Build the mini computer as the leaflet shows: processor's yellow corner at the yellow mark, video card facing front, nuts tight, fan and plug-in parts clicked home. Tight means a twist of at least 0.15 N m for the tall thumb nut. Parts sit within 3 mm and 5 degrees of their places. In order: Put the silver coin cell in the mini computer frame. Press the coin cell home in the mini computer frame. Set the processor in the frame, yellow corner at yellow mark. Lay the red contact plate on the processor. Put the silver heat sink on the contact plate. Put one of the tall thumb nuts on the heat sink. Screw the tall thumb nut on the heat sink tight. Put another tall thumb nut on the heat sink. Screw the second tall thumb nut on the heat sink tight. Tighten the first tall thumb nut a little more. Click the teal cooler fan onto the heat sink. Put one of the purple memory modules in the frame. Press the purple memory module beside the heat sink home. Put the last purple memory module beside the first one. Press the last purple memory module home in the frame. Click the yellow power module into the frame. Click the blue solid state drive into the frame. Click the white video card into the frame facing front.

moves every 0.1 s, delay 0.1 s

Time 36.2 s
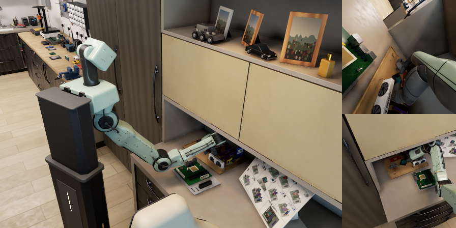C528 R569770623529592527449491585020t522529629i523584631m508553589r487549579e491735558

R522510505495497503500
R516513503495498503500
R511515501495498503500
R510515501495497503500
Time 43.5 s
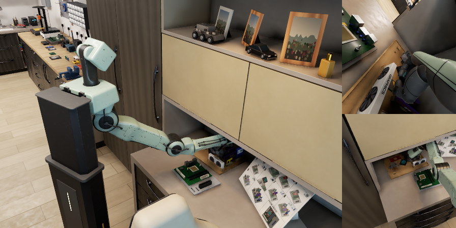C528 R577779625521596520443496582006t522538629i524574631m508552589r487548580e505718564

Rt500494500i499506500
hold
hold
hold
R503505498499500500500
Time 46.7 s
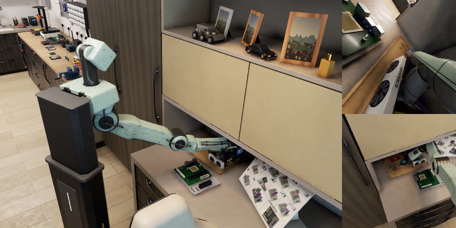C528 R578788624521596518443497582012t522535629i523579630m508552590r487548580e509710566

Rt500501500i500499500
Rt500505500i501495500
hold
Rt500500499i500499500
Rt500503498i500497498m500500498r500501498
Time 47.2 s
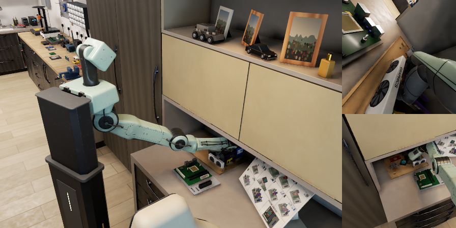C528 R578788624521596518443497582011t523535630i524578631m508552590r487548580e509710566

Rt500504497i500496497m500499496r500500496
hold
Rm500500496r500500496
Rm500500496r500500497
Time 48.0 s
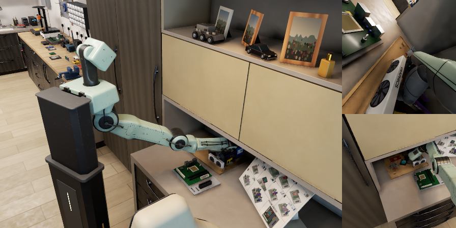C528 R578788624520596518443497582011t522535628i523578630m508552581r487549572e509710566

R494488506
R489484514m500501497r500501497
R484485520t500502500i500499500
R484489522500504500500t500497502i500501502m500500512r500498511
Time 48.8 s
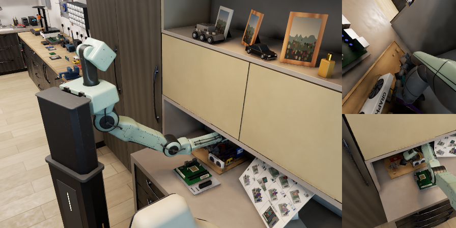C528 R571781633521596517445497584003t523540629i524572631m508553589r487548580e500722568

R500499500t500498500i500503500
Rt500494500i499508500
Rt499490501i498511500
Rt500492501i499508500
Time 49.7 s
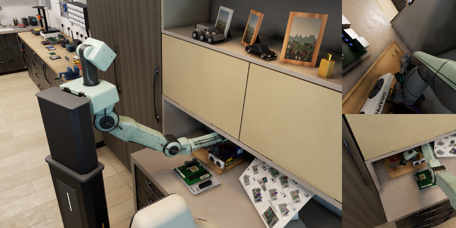C528 R571780633521596518445497584017t522531629i523582631m508553590r487548580e500722568

R501484500501508501500
R501483500502512501500
R501486499502516502500
R502490499502518502500
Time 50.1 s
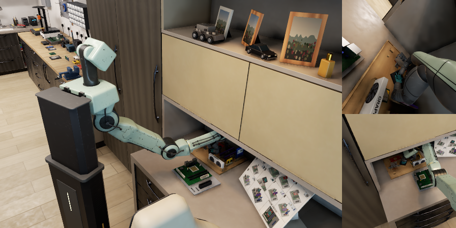C528 R571774633522596516461494592017t522531629i523582631m508553590r487548580e496727566

R503493499503518502500
R502495499503518502500
R502495499502518502500
R502496499502518502500
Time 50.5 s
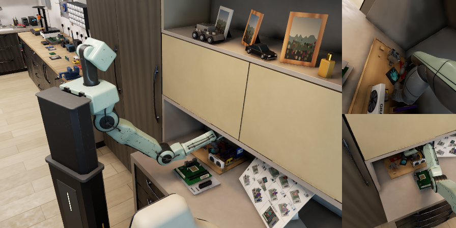C528 R573771633523596513488490599017t522531629i523582631m508553590r487548580e490734564

R502496498503518502500
R502497498503518502500
R502497498502518502500
R502498498502518502500
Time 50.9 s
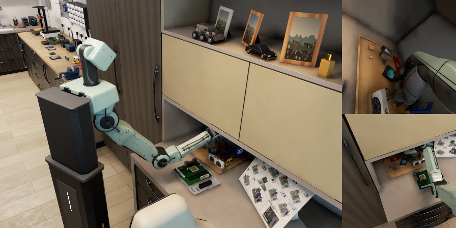C528 R574770632523597511512486598017t522531629i523582631m508553590r487548580e486738563

R501499499502518502500
R501499499502518502500
R502499498502518502500
R502499498502518502500
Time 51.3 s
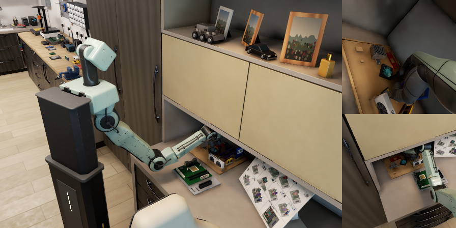C528 R574769631522597508539484591017t522531629i523582631m508553590r487548580e480742563

R502499498502518502500
R501500498501518502500
R502500498501518501500
R501501499502518501500
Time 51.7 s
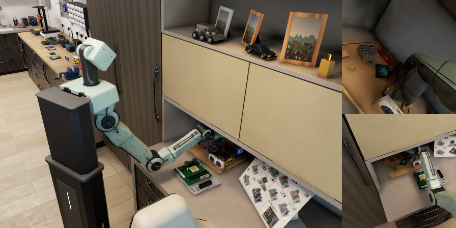C528 R575769630520598504566483573017t522531629i523582631m508553590r487548580e475745564

R501500499502518502500
R502500498501519502500
R502501498501519502500
R501501498501518502500
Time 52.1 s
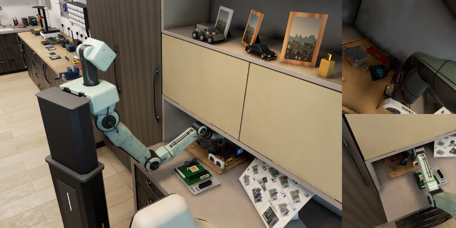C528 R576769629518598502582484554017t522531629i523582631m508553590r487548580e473745566

R501501498501518501500
R502501498501518501500
R501502499501518502500
R501502499501518502500
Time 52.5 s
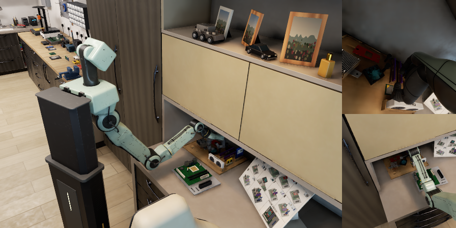C528 R576770628516599500594485529017t522531629i523582631m508553590r487548580e472745569

R501503499501518502500
R501503498501519502500
R501502498501519502500
R501503498500518501500
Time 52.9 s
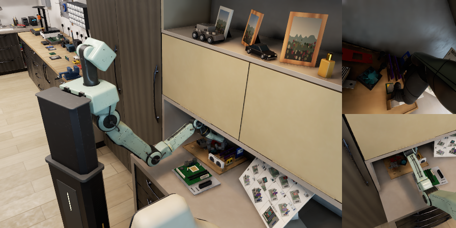C528 R577771627511599498599489497017t522531629i523582631m508553590r487548580e474742575

R502503498500518501500
R501504499500518502500
R501504499501518502500
R501505498501518502500
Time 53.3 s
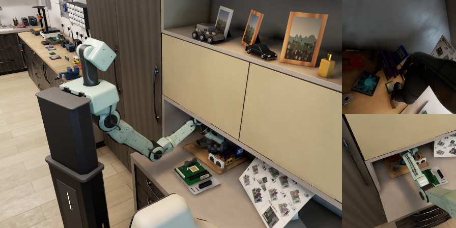C528 R577772626509600496596491473017t522531629i523582631m508553590r487548580e476738579

R501505499500518502500
R501505499500518502500
R501506499500518502500
R501507499500518502500
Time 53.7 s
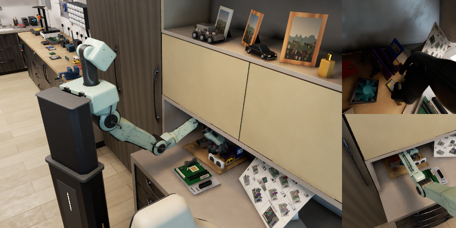C528 R577775625505600495585494448017t522531629i523582631m508553590r487548580e481732585

R501507499500518502500
R500509499500517502500
R500510499500515502500
R500511499500510501500
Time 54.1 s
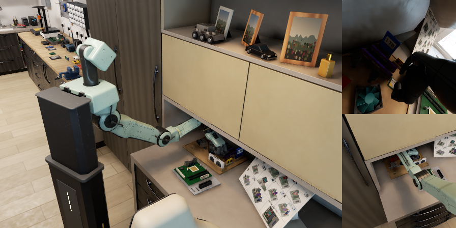C528 R577779625500600495568496427017t522531629i523582631m508553590r487548580e487721591

R500511500500505501500
R500507500
hold
R500500500
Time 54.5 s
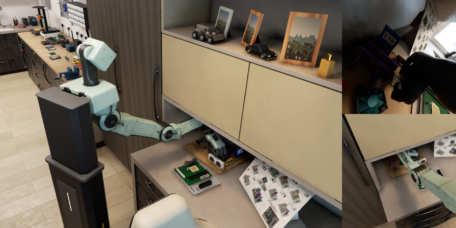C528 R578782625499600495563497422017t522531629i523582631m508553590r487548580e491714594

hold
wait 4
R500507499
R501514499499500499500
R501513499
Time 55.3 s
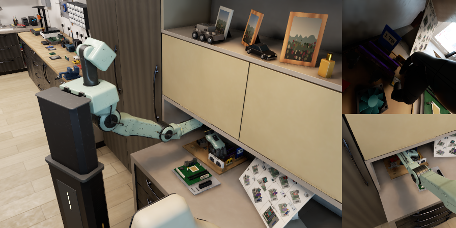C528 R578784625499600495563497423017t522531629i523582631m508553590r487548580e491714594

R500509500
hold
Rt500499500
R500502500
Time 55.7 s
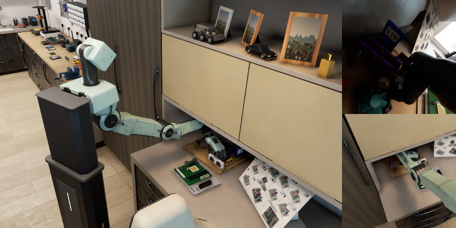C528 R578788625500600494563495423017t522532629i523582631m508553590r487548580e491712595

hold
hold
Ri500499500
Rt500501500
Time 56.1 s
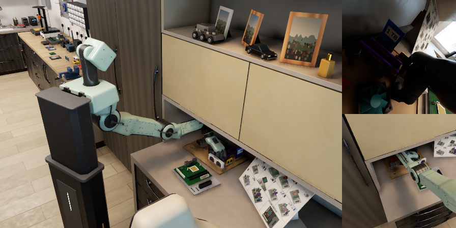C528 R578788625500600494563495423017t522531628i523581631m508553590r487548580e492712595

Rt500503500i500497499m500500498r500500498
Rt501504499i501495498m500499496r500500496
Rt501504499
Rm500500496r500500496
Rt499498501i499502502m500501503r500500503
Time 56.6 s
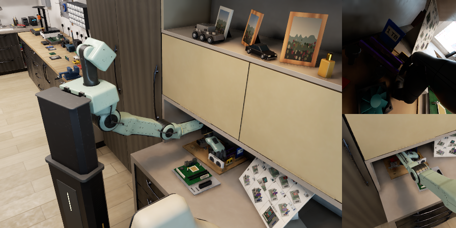C528 R578788625500600494563495423009t523536627i524576629m508552585r487548576e492712595

Rt499497502i499503502
Rt499496502m500500504
Rt500497502i500501500
Rt500497502
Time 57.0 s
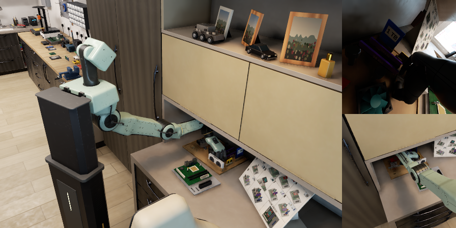C528 R578788625500600494563495423013t522534628i523579631m508552589r487548579e492712595

R500503500
hold
hold
Rt501498501i500499500
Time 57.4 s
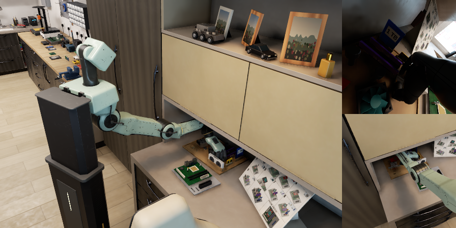C528 R578788625500600494563496423013t522534628i523579631m508552589r487548579e492712595

Rt501503501i501495500
Rt501504501
Ri500495500
Ri500498500
Rt500502500i500500499
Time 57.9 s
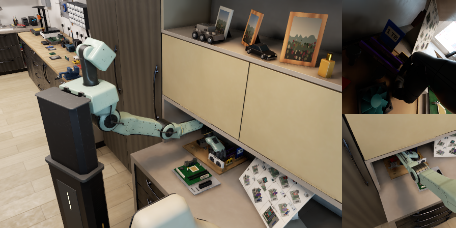C528 R578788625500600494563496423008t522537628i524575631m508552589r487548579e492712595

Rt500502500
Rt500503501
Rt500502501
Rt500502501
Rt500502501
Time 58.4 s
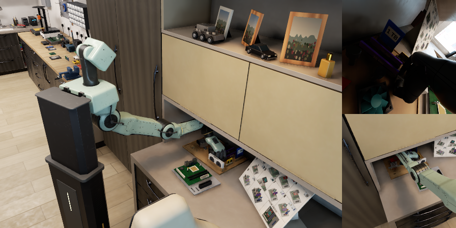C528 R578788625500600494563496423004t522541628i524575630m508552589r487548579e492712595

hold
Rt500501501
Rt500501501
Rt500501501
Rt500501501
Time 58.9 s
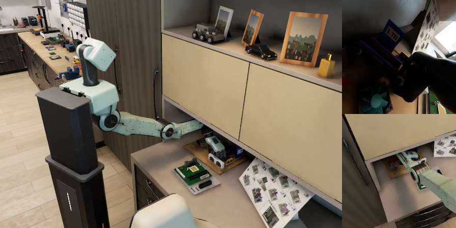C528 R578788625500600494563496423000t522545628i524575630m508552589r487548579e492712595

Rt500502501
hold
hold
Rt500502501
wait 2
Rt500502501
hold
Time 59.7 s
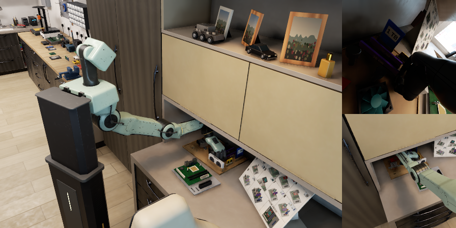C528 R578788625500600494563495423000t522549628i524576630m508552589r487548579e492712595

Rt500497500
Rt500499499i500497499m500500498r500500498
Rt500500499i500496499m500500496r500500496
R499501500
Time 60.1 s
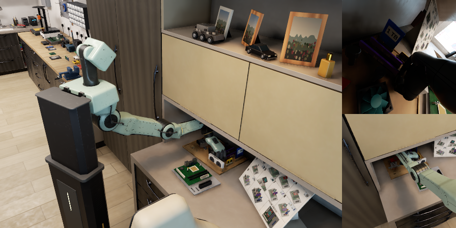C528 R578788625500600494563495423000t522549627i524575630m508552589r487548579e492712595

Rm500500496r500500496
R499500501m500500496r500500497
Rm500500496r500501497
R500500500m500500497r500501498
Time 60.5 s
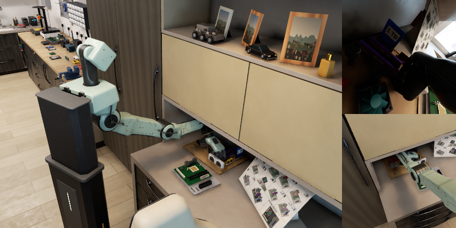C528 R578788624500600494563495423000t522550626i524573629m508552583r487548574e492712595

Rm500501497r500501498
Ri500499500r500501498
R500499500t500497501i500501500m500500501r500501500
R500497500t500489503i499506501m500499506r500499505
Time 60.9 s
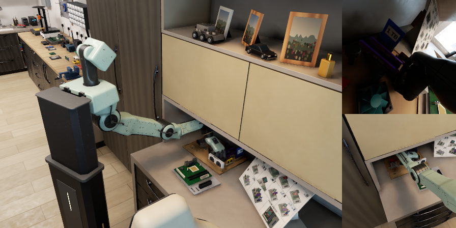C528 R578788625500600494563495423000t522550626i524572629m508553579r487550571e492712595

R499497502501500501500t500482504i499510501m500500507r500499507
R497498503t500483502i499509501m500500507r500499507
R497498502t500489500m500500505
hold
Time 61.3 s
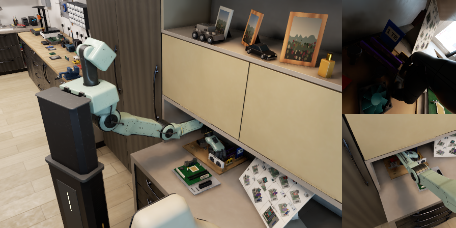C528 R577787625499600495563497423016t522532630i523582631m508553588r487549578e491713595

Rt500499499r500500501
R500500500
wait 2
R500501500
R500502500r500499500
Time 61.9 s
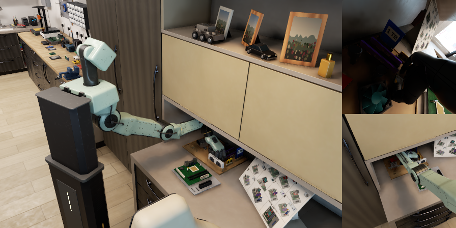C528 R577787626499600495563497423019t522530629i523583631m508552590r487549580e491713595

R500503500
R500503500
hold
hold
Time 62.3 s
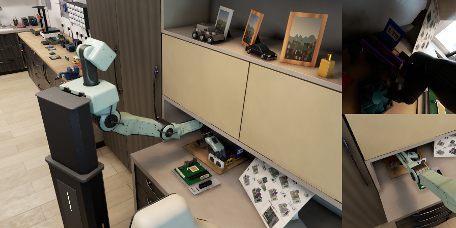C528 R577788626499600495563497423019t522530629i523583631m508552590r487548580e491712595

Rr500501500
R500500500501500501500t500503500i500497500
R501500500502500502500t500501500i500499500
R501500500503500502500t500503499i500497499m500500498r500500498
R501500500t500504498i500496498m500499496r500500496
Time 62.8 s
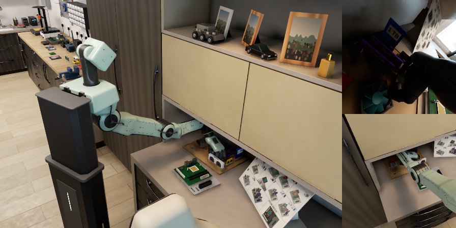C528 R577788626497600496563499423016t522531629i523581631m508552590r487549580e492712595

Rt500504499
Ri500497499m500500496r500500496
Rt500502500i500498500m500500496r500500497
Rm500500496r500500497
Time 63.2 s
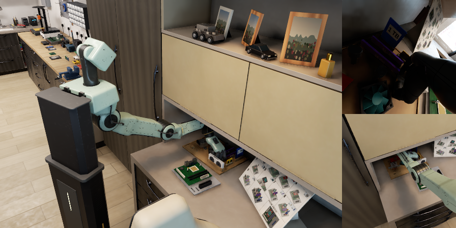C528 R577788626496600498563501423010t522535627i524577629m508552584r487549575e492712594

Rt500501500m500500496r500501497
Rt500498501i500502501m500500506r500500506
Ri500502502
Rm500501507
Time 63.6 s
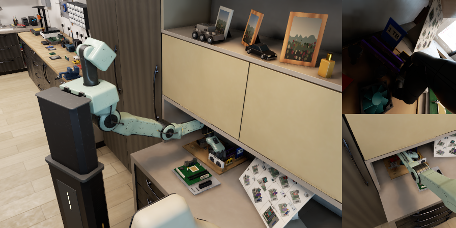C528 R577788626496600498563501423010t522536628i524578630m508552587r487548578e492712594

Rt500498501r500500502
Rt500498501
R500500500i499500500
Rt500498501
R499501500t500498501
hold
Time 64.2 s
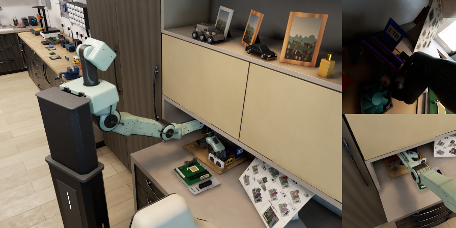C528 R577788626496600498563501423012t522534628i523578631m508553589r487548580e492712594

hold
hold
R500502500t500499502
hold
R500502500
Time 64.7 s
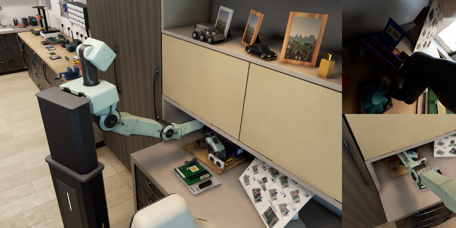C528 R577788626496600498563501423012t522534628i523578631m508553589r487548580e492713594

hold
Rt500498501
hold
Ri500501499
R499501500498500498500t501496501i500502499
R499499501497500496500t501495502i500502500
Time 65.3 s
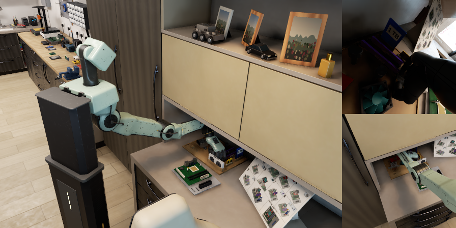C528 R577788626497600497563499423013t522534629i523579630m508553589r487548580e492713594

R499498501498500496500
Rt500499500
R500500500t500501499
R500501500t500502499
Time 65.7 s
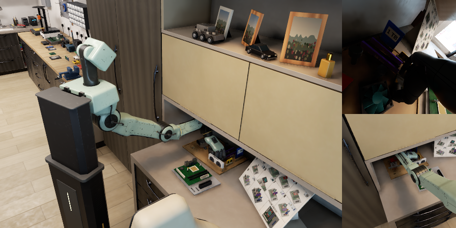C528 R577787626501600495563496423017t523530630i523580631m508553589r487548580e490715594

R500502500
R500503500
hold
R500502500
